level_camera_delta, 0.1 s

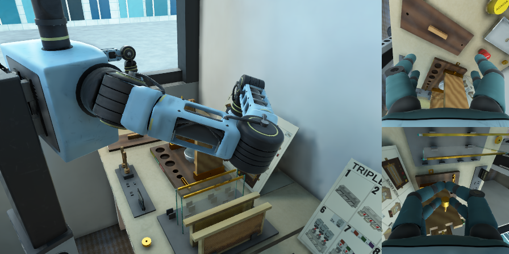R 110 486 756, -30 95 4, -86 -25 -44, 0, tips 19 -8 129, 19 6 129, -19 15 131, -19 -15 131. L -258 497 1193, 14 98 -11, 62 0 78, 107, tips 19 62 131, 19 -62 131, -19 -62 131, -19 62 131. Base. Camera 717, 0 48 88, 100 0 0

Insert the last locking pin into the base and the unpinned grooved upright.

R535555522498499503500t500500500i500499499m500493497r500507497 L500500500500500500501t500500500i500500500m500500500r500500500 B500500500
